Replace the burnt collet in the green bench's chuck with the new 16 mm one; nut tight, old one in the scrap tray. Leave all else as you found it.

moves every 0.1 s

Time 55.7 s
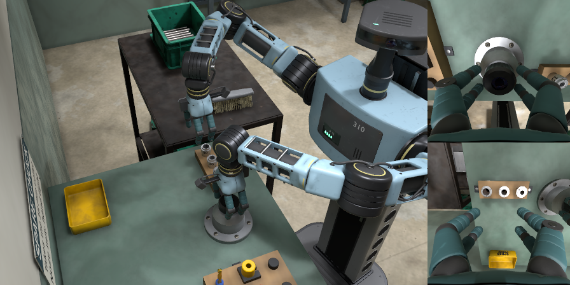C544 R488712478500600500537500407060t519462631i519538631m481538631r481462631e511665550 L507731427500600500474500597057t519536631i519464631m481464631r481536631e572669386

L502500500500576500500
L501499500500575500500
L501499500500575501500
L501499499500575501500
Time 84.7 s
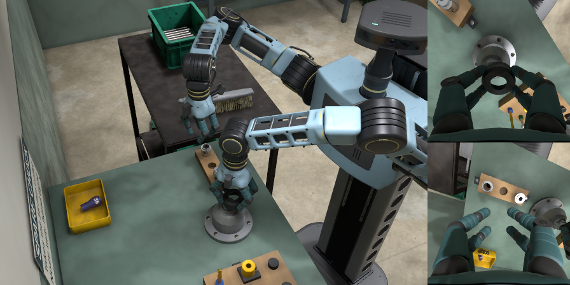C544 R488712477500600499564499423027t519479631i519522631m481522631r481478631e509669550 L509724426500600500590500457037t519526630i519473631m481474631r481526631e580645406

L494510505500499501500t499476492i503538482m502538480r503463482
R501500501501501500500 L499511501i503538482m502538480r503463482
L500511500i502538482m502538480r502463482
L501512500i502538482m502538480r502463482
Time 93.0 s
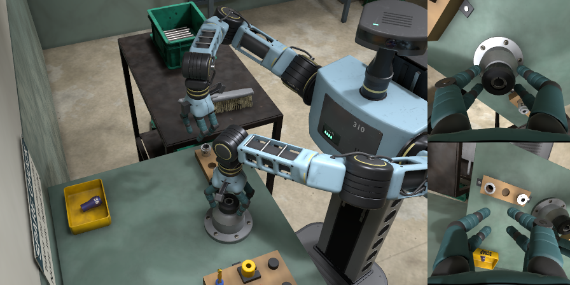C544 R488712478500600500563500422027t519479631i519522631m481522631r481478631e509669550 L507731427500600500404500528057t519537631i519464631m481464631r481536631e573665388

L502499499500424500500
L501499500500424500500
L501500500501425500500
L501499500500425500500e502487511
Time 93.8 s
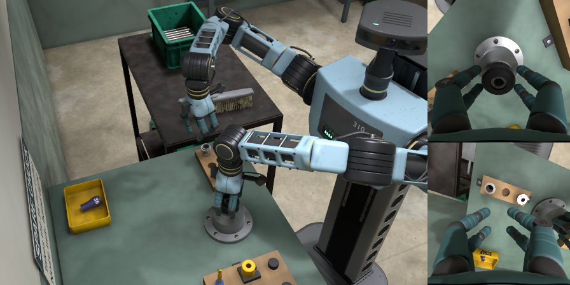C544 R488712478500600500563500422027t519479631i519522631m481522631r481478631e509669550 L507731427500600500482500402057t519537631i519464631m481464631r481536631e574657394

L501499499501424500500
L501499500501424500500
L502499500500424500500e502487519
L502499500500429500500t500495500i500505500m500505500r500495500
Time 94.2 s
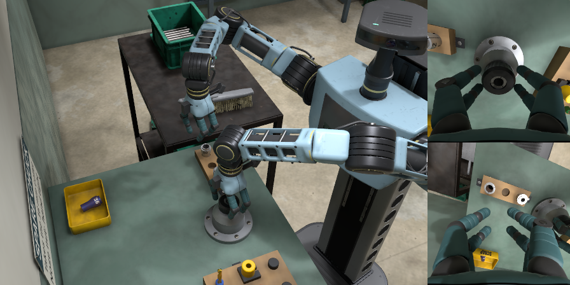C544 R488712478500600500563500422027t519479631i519522631m481522631r481478631e509669550 L507731427500600500561500421057t519537631i519464631m481464631r481536631e575653398

L502500500500438500500e504483533
L502499500500455500500t500495500i500505500m500505500e504484537
L501499499500474500500t500495500i500505500m500505500r500495500
Lt500495500i500505500m500505500r500495500
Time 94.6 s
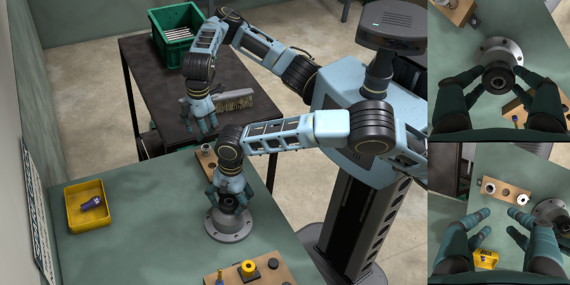C544 R488712478500600500563500422027t519479631i519522631m481522631r481478631e509669550 L507731428500600500591500458044t519530631i519470631m481469631r481531631e577648408

Lt500496500i500505500m500505500
L501499499500499501500t500501500i500500501m500505500r500500501
Lt500491498i500514497m500514497r500486497
Lt500481494i500529489m500528490r500471490
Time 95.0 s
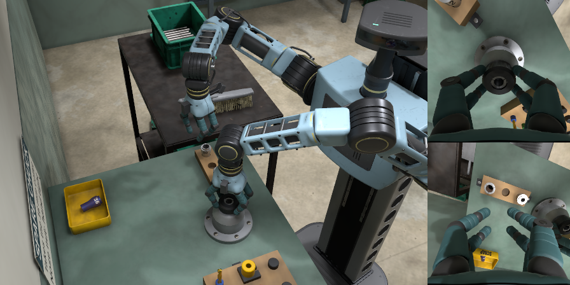C544 R488712478500600500563500422027t519479631i519522631m481522631r481478631e509669550 L507731428499600500592501460040t519528631i519472631m481473631r481528631e577647409

Lt500472490i500540481m500538482r500460481
L502499499500503500500t499474490
L502499499500518500500t499475491r500463483e497505489
L502499499500536500500
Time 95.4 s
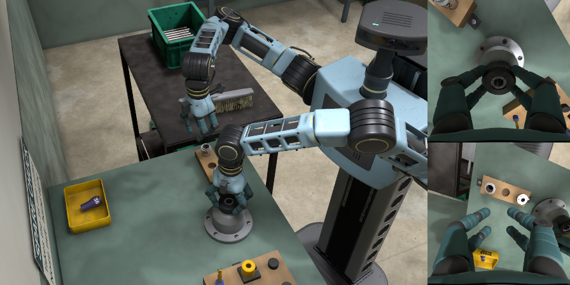C544 R488712478500600500563500422027t519479631i519522631m481522631r481478631e509669550 L507731427499600500590500456037t519526630i519473631m481474631r481526630e577648409

L502499499500555500500e495515471
L502499499500566500500
L501499499500572500500
L501499499500574500500
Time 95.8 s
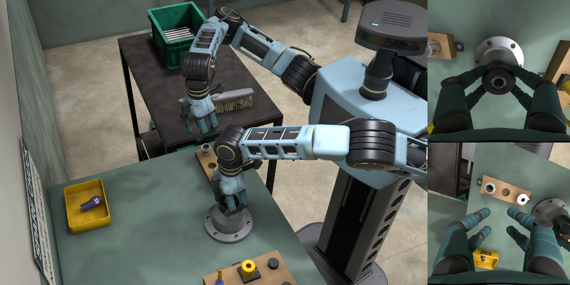C544 R488712478500600500563499422027t519479631i519522631m481522631r481478631e509669550 L507731428500600500535501406037t519526630i519473631m481474631r481526630e576652400

L502499499499575500500
L502499499499575501500
L502499499499575501500
L502499499500575500500
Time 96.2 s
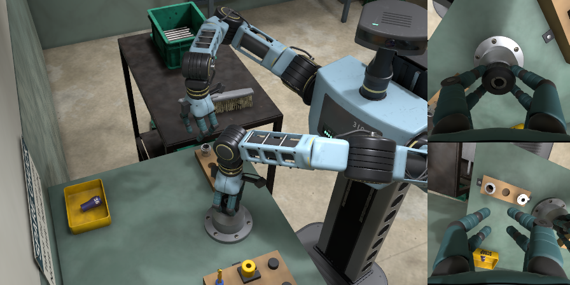C544 R488712478500600500563499422027t519479631i519522631m481522631r481478631e509669550 L507731428499600500454500411037t519526630i519473631m481474631r481526630e575656394

L501499499500576500500
L501499499500576500500
L502499499499576501500
L501499499499575501500e497512493
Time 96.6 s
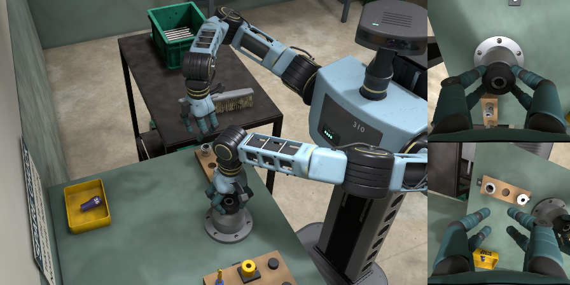C544 R488712478500600500563500422027t519479631i519522631m481522631r481478631e509669550 L507731428500600500403500475037t519526630i519473631m481474631r481526630e573661390

L501499499499575501500
L501499499500575501500
L501499499500576501500
L501499499500576501500
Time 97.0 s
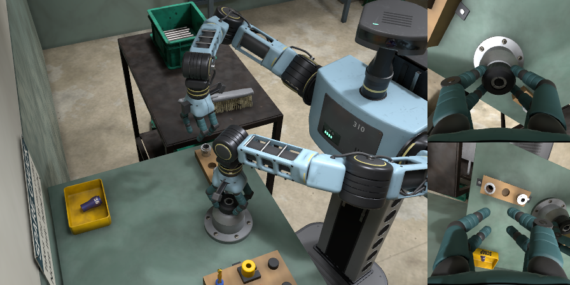C544 R488712478500600500563500422027t519479631i519522631m481522631r481478631e509669550 L507731428500600500416500554037t519526630i519473631m481474631r481526630e573665388

L501499499500575501500e498510495
L501499499500575501500
L501499499500575501500
L501500499500576501500
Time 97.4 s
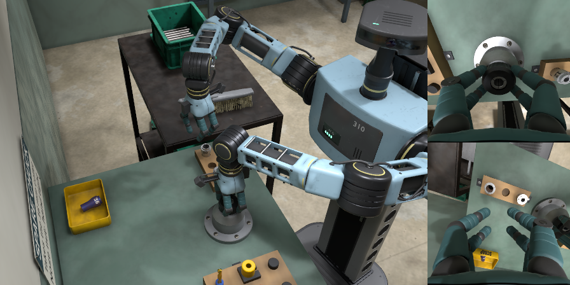C544 R488712478500600500563499422027t519479631i519522631m481522631r481478631e509669550 L507731428500600500484500599037t519526630i519473631m481474630r481526630e572669386

L501500499500576500500
L501499499500576500500
L501499499500575500500
L501500499500575500500e500507498
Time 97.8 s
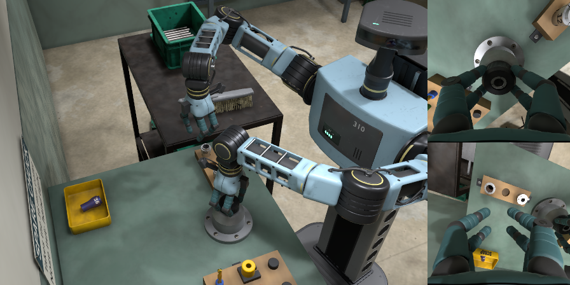C544 R488712478500600500563499422027t519479631i519522631m481522631r481478631e509669550 L507731427500600500562500578037t519527630i519474631m481474630r481527630e571672385

L501500499500575500500
L501500499500576500500
L501500499500576500500
L501500499500574500500
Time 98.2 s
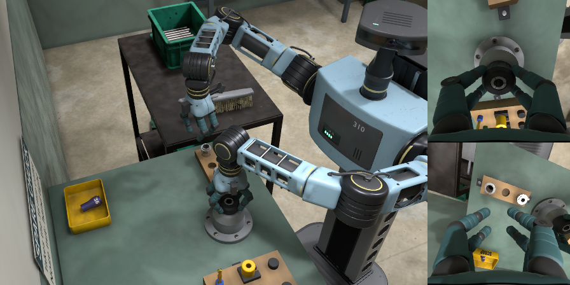C544 R488712478500600500563499422027t519479631i519522631m481522631r481478631e509669550 L507731427500600500600500507037t519527630i519473631m481474630r481526630e571674384

L501500499500568500500
L502500500500558500500e497517498
L502499499500539500500
hold
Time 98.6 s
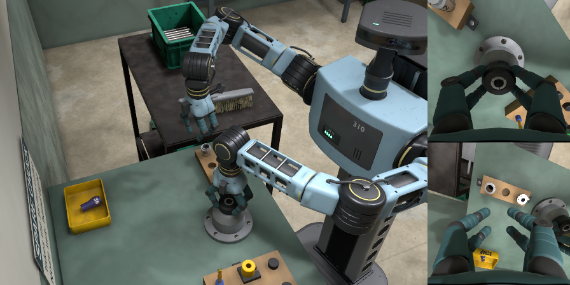C544 R488712478500600500563499422027t519479631i519522631m481522631r481478631e509669550 L507731428499600500586501449037t520526630i519473631m481474630r481526630e571679383

L502499499500508500500
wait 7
Lt499485496i501525491m501524492r501476492
L502499499500499500500t500497499i500504499m500504499r500496499
L502499499500498500500t500502500i500498500m500498500r500502500
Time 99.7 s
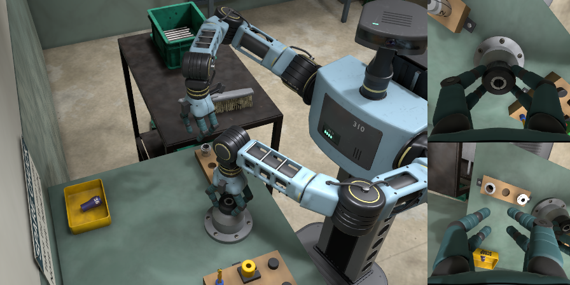C544 R488712478500600500563499422027t519479631i519522631m481522631r481478631e509669550 L507731427499600500584501446038t519527630i519473631m481473631r481527630e571679383

L501499499500497500500t500504500i500497500m500497500r500504500
L501499500500496500500t500508500i500493500m500493500r500508500
L501499500500493500500t499509501i500493500m500492500r500508500
L502500501500479500500t499506501i500493500m500494500
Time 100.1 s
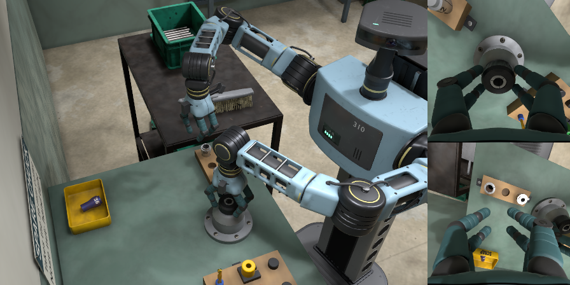C544 R488712478500600500563500422027t519479631i519522631m481522631r481478631e509669550 L507731427499600500586501449052t520534630i519466631m481467631r481533631e571679383

L502499501500463500500t499502501i500497500r500503500
L502499501501445500500i500499500
L502499500501434500500i500501500
L502500500501428500500
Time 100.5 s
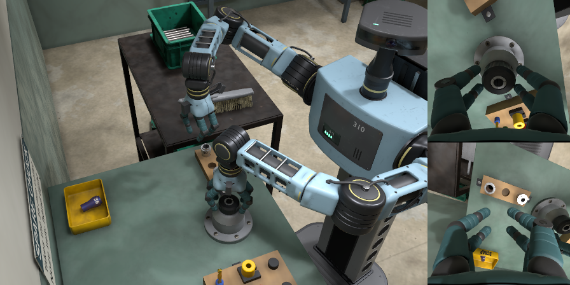C544 R488712478500600500563500422027t519479631i519522631m481522631r481478631e509669550 L507731427500600500600500496057t519536631i519463631m481464631r481536631e571679383

L502500499500426500500
L502499500500425500500
L502499500500425500500
L501499500500425500500
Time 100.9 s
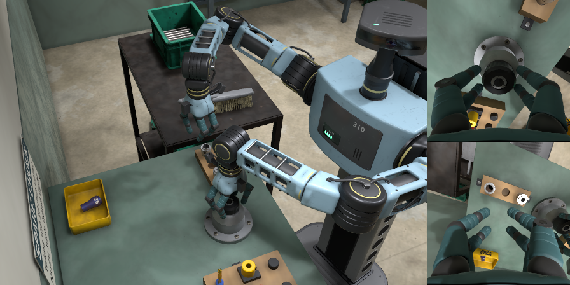C544 R488712478500600500563500422027t519479631i519522631m481522631r481478631e509669550 L507731427500600500571500571057t519536631i519463631m481464631r481536631e571677384

L501500500500424500500e500491504
L501499500501424500500
L502499500501424500500
L502499499500425500500
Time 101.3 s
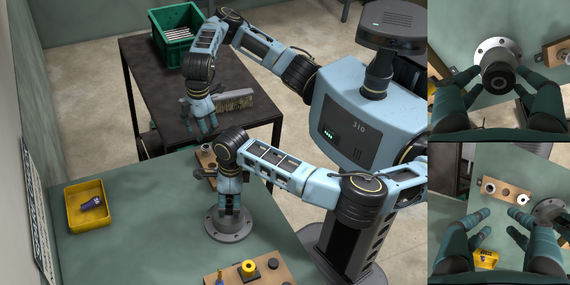C544 R488712478500600500563500422027t519479631i519522631m481522631r481478631e509669550 L507731428500600500495500600057t519536631i519463631m481464631r481536631e571674384

L502499499500425500500
L501500500500425500500
L501499500500424500500
L501499500500424500500
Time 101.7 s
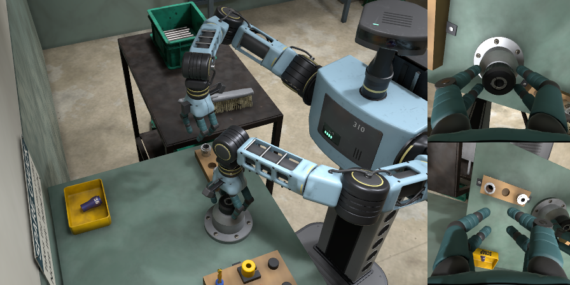C544 R488712478500600500563500422027t519479631i519522631m481522631r481478631e509669550 L507731427500600500423500564057t519536631i519463631m481464631r481536631e572672385

L502499500500424500500
L502499500500425500500
L502500500500425500500
L501500500501425500500e501489506
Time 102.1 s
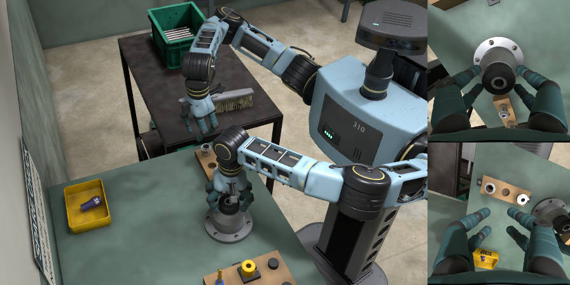C544 R488712478500600500563500422027t519479631i519522631m481522631r481478631e509669550 L507731427500600500401500485057t519536631i519463631m481464631r481536631e572670386

L501499499501424500500
L501499499500424500500
L502499500500424500500
L502500500500425500500
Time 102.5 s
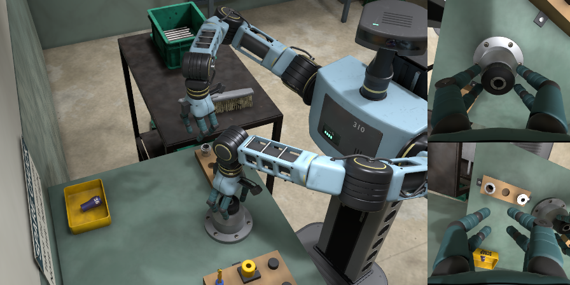C544 R488712478500600500563500422027t519479631i519522631m481522631r481478631e509669550 L507731427500600500445500417057t519536631i519463631m481464631r481536631e573666388

L502499500501425500500
L502499500501425500500
L501499499501425500500
L501499500500425500500
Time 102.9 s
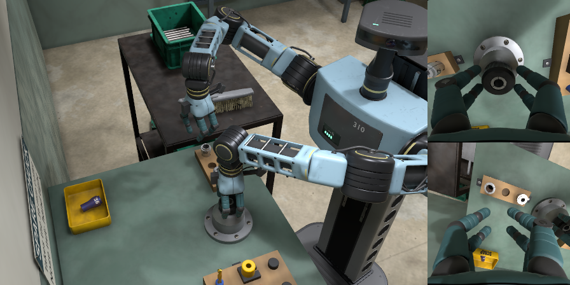C544 R488712478500600500563500422027t519479631i519522631m481522631r481478631e509669550 L507731427499600500524500403057t519536631i519463631m481464631r481536631e573662390

L502500501500426499500t500495500i500505500m500505500r500495500e503477523
L503500501500434499500e507459549
L502499500500446500500t500495500i500505500e509455565
L500497498500465501500t500495500i500505500m500505500r500495500e508468554
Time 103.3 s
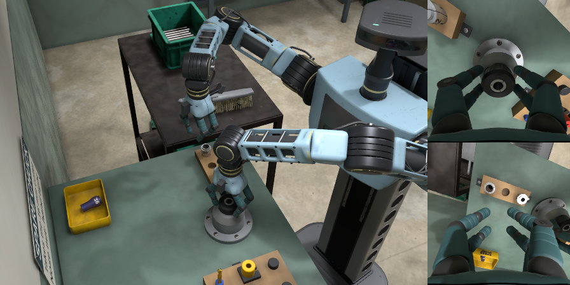C544 R488712477500600500563500422027t519479631i519522631m481522631r481478631e509669550 L508732428501600500579499439049t519532631i519467631m481467631r481532631e575651402

L499496497500481502500t500495500i500505500m500505500r500495500
Lt500495500i500505500
Lt500498500i500505500m500499500r500501500
Lt500495499i500507499m500507499r500493499
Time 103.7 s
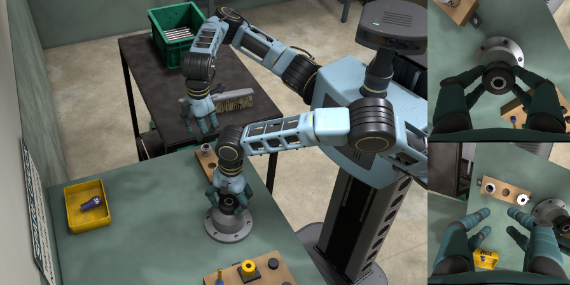C544 R488712478500600500563500422027t519479631i519522631m481522631r481478631e509669550 L507731428500600500592500460041t519528631i519471631m481470631r481529631e577647409

Lt500485495i500523493m500523494r500478494
L501500499500509500500t500475491i500536485m500537486r500464486
L501500499500523500500t500473489i500539481m500538482r500462482e497507486
L501500499500541500500r500462482
